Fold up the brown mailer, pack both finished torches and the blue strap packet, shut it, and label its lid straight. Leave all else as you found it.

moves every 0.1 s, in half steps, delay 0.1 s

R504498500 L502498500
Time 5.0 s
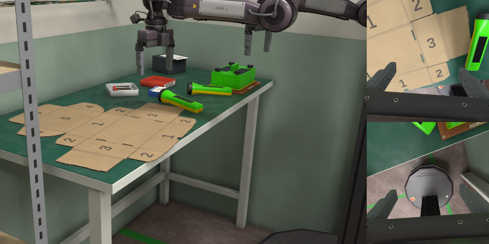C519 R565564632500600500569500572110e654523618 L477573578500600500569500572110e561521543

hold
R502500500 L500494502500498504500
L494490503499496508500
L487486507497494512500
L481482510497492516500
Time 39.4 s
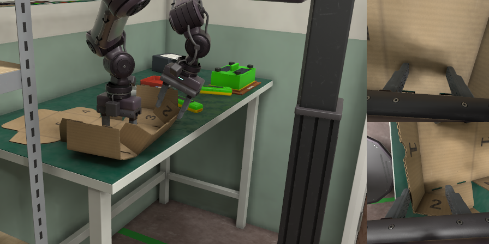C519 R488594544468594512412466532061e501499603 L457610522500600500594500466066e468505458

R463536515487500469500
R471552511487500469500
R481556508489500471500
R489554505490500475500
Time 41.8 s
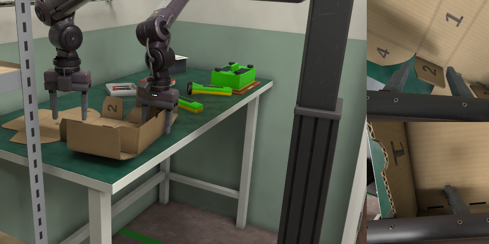C519 R481610547497600501406497534059e504503607 L423595522500600501600500503066e462498465

L519526492
L527502490
L525486490
L525478490498504498500
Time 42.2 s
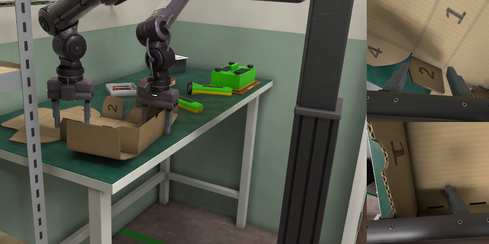C519 R481610547497600501406497534059e504503607 L427598520499600501600501503067e464500462

L532476485498512498500
L538474479498522498500
L545476474498530498500
L547480472498534496500
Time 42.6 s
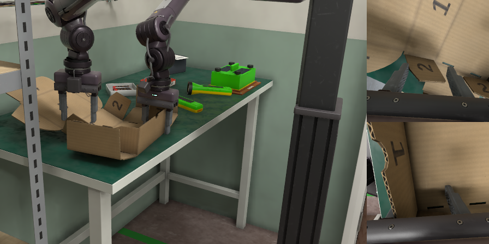C519 R481610547497600501406497534059e504503607 L432593517498600501600502491067e465498457

L549488470498536496500
L551494470498534496500
L553502475498522496500
L552508479
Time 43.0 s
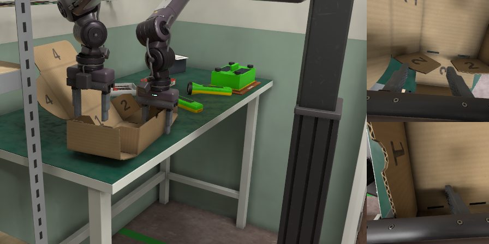C519 R481610547497600501406497534059e504503607 L442589511499600501595502467066e468494448

L548514482
L539516486
L529514491
L520512498
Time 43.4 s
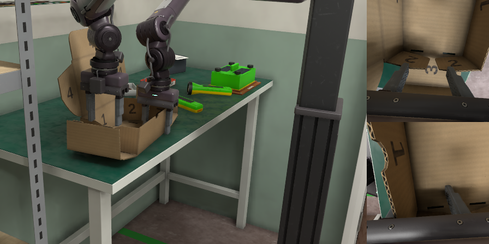C519 R481610547497600501406497534059e504503607 L450591508499600501594501466066e472494443

L519510508
L521512514e493504513
L519518510
R500516504 L516526503
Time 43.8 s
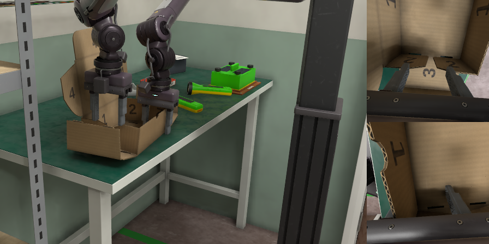C519 R481610547497600501406497534060e504503607 L452591510499600501594501466064e471494444

R500486502
R502452502
R500416500
R502406500
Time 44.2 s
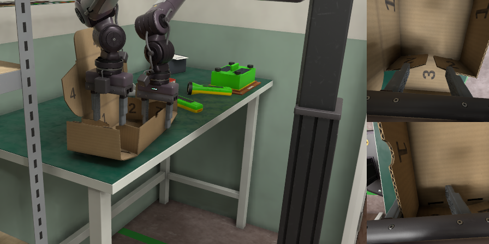C519 R481603547499600500406499534060e503501609 L452591511499600501594501466063e471494444

R504440500
R502480500
L509524489
hold
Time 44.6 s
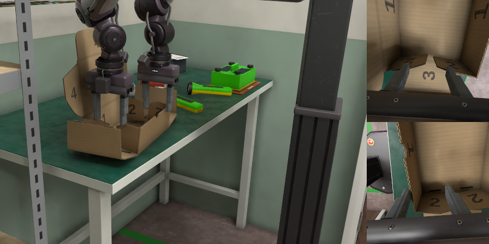C519 R481593548500600500406500534060e502496612 L452591512499600501594501466064e471494445

L509524489
hold
R498500498
R496500498
R496500498
hold
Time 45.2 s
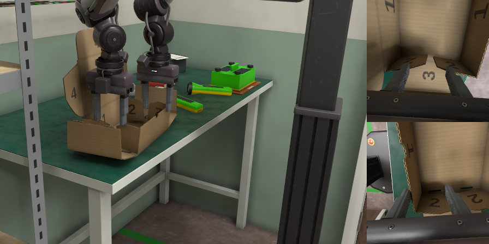C519 R481593547500600500406500534060e502496612 L452591512499600501594501466063e471494444

hold
R497458508500522500540e493472515
R494422518500546500540e485438529
R495430528498554500540e491434537
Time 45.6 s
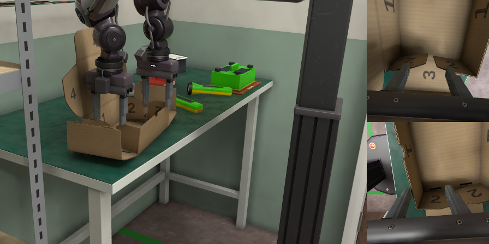C519 R480587548500600500410500545060e501494613 L452591511499600502594501466064e471494444

R499456532494554497540e502450542
R499476534492554497540e514476547
R497488532490554495529e524498550
R497494532488554495500e531512553
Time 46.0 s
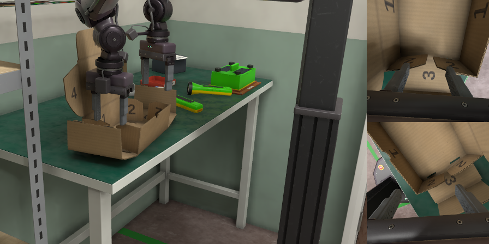C519 R480578556500600495437504577100e501483622 L452591512500600501594501466064e471494444

R497498534490552497500e534512551
R497498534490552497500e536510549
R497498534490554497500
R497498534490554497500
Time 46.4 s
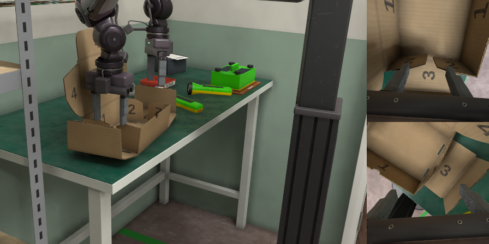C519 R479577563499599486474513596110e509485634 L452591512500600501594501466064e471494444

R495498534490552497500
R493500533488552497500
R495508532486550497500
R496532526480542500500
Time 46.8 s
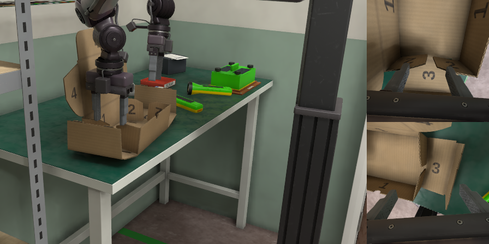C519 R477577571494598479514522597110e519488644 L452591512500600501594501466064e471494444

R497558516474532504500
R497580506471518507500
R498588496471504509500
R499574492477498510500
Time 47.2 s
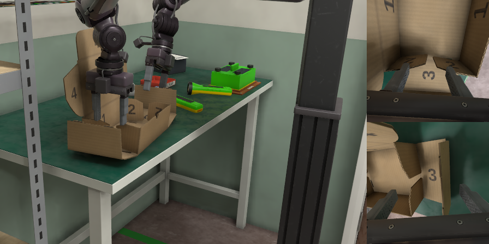C519 R477592574486591462533541585110e532496650 L452591511500600501594501466064e471494444

R495552488485498507500
R489528467494500503500
R484508452498500502500
R487488463496500504500
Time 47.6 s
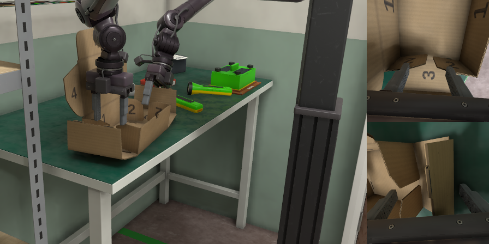C519 R475601570483586453530550581110e535504648 L453591511500600501594501466064e471494444

R494472479489500505500e501492506
R492460475483500507500
R492456473481500506500
R492458475479500508500
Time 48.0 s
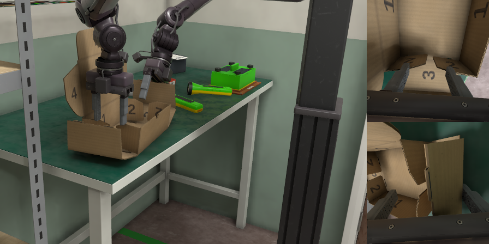C519 R473594565479581445528559576110e536503649 L453591511500600501594501466064e471494445

R492462475479500508500
R492470477479500508500
R494478479479500508500
R494484479479500508500
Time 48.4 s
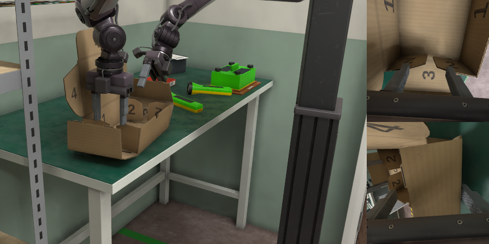C519 R472588561475571434525570567110e539503650 L453591511500600501594501466064e471494445

R494490481481500506500
R495496488490500503500
hold
hold
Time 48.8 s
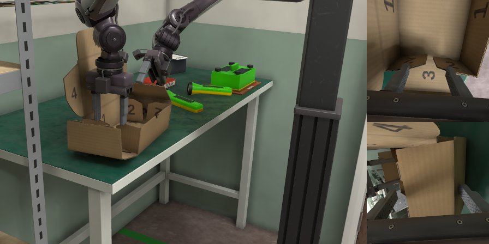C519 R471586559473563427522577559110e541505650 L453591511500600501594501466064e471494445

hold
R500500496500500502460
R500500496500500502460
R500500496500500500460
hold
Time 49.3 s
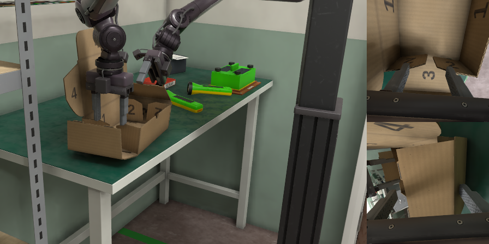C519 R471586558473563428522577559110e542505650 L453591511500600501594501466064e471494445

hold
R498500496498500500460
R498498496498500500490
R497494490496500502490
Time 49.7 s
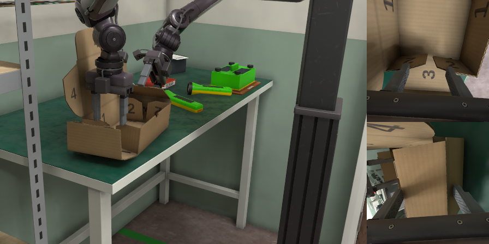C519 R471587559473564428522577560087e542505650 L452591511500600501594501466064e471494444

R495498486504500500490
R494502481516502497490
R492504479524502496490e463494485
R492508481528500497490e456494480
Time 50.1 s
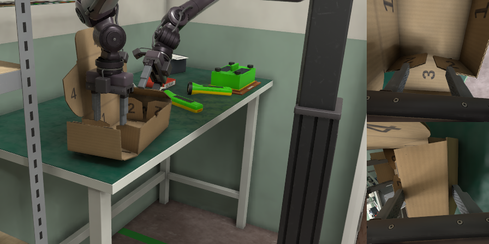C519 R471588559475573437525568569083e537504648 L452591511500600500594501466064e471494445

R490508481528500499490e454496476
R489508483528500499490
R489508485530502499490
R489510487530502499490
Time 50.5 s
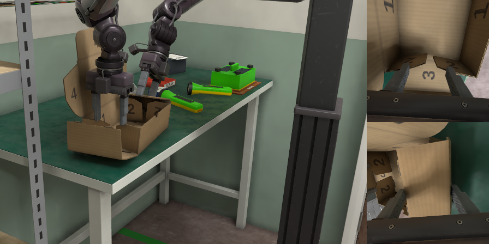C519 R471591558479588457529547583077e526503642 L452591511500600501594501466064e471494445

R487512489530502501490
R483514490532502503490
R480516494532504505490
R478520500532506507490
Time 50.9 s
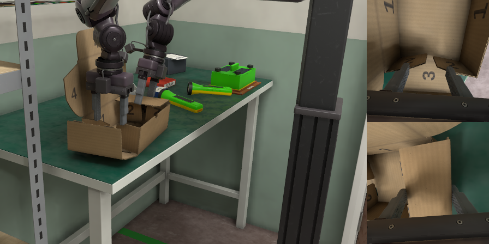C519 R470593557481596479530526592074e518503633 L453591512500600501594501466064e471494445

R473526506532506507490e462504436
R473530510532508505490e468510431
R470538521533508507490e484526430
R467550533535508507490e492530433
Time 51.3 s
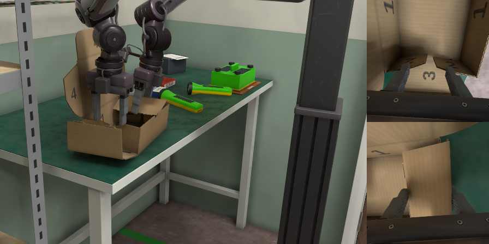C519 R467597555479598501531506595070e509505619 L452591511499600502594501466063e471494445

R474550544532508505500
R487532537522506504493
R500514542516504503500
R504504541
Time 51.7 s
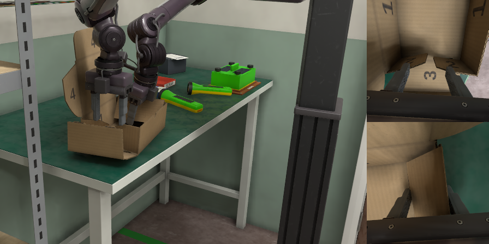C519 R463607560477595521532488594057e508509609 L452591511499600501594501466063e471494444

R501500530
R502500500500500500500 L502498502500500500500
hold
R502498502
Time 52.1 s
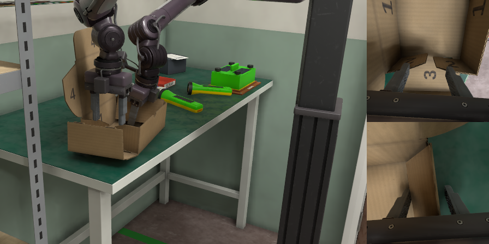C519 R464607562477595522532486594057e509510610 L452591511500600502594501466066e471494444

hold
hold
R505498529502504502500 L511516493498502500500
R511498551504506502500 L515528489496502500500
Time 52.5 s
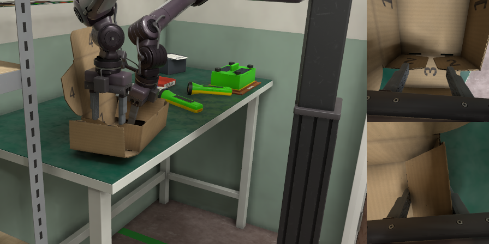C519 R464607563476595522532486594057e509510611 L452591511499600502594501466065e471494444

R513500559 L515530491
R511502557 L515530491
R506502545504502502500
R501504530504502504507
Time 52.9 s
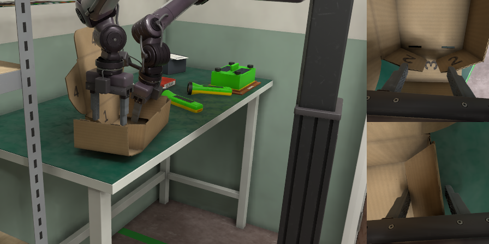C519 R466606569477594523534485593059e511509616 L452591511498600502594502466068e471494444

R498510522505500514500
R498516518506500523500e518512520 L511528491494500495500
R499516516506500527500
R499518514505502529500 L511528489
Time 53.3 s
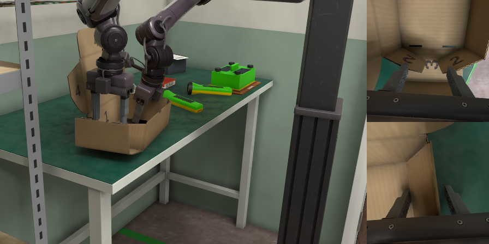C519 R466608570473593524532486594058e513510618 L452591511497600502594503465067e471495444

R501520516
R501518514
R497506506507504517500e510512501
R495492493505504511500e515522493
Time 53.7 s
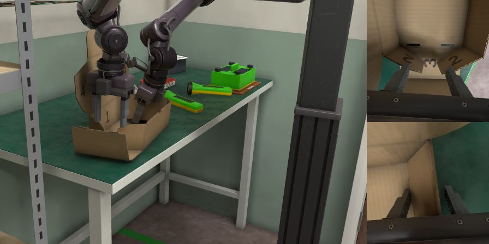C519 R466608570468592524532487594057e514511619 L453592510498600501594502465064e471495444

R496480478494506497500
R499476468481508484500
R511486467473506469500
R524498474469504463500
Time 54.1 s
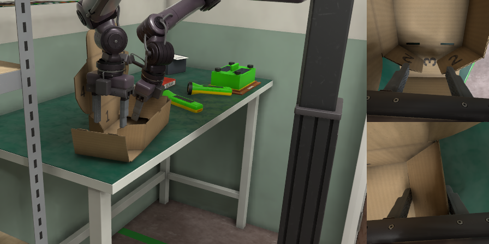C519 R466604566474595519534491594056e516514618 L453592510498600500594502465064e471495444

R528502476475502468500
R528504478482500476500e491496491
R520500482489500487500
hold
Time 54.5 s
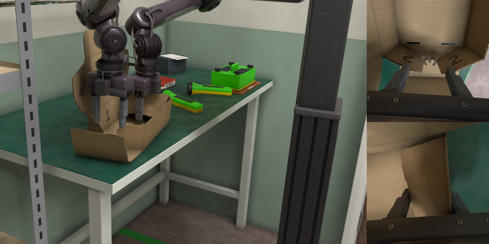C519 R471604562497600502535499594058e516514617 L452592510498600499594501465063e471495444

hold
L510520505
hold
R499502494500500504500 L511516509
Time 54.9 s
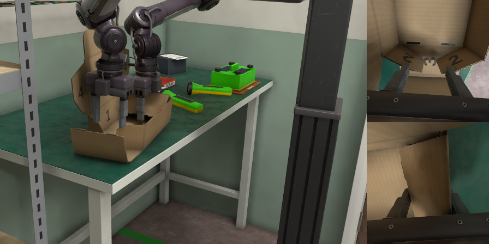C519 R471604562499600502535499594058e515514617 L452592509498600499594502465064e471495444

R492504495501500508500 L513512513500498496500
R482504500503498516500 L514510519502496496500
R473504506504498522500 L516514522
R471504505504498522500 L518516524500496498500
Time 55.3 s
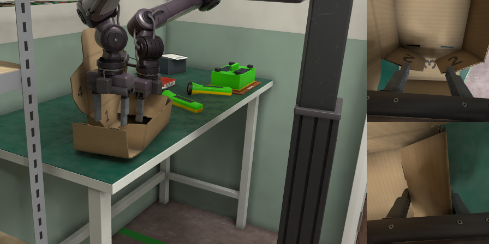C519 R470606563491599505533499594058e516514618 L453592512499600499594501467064e471495445

R471504505504498522500 L518516524500496496500
R471504507506496525500 L518520522500496496500
R471502507506498523500 L519522514
R477504508506500519500 L518526506500498496500
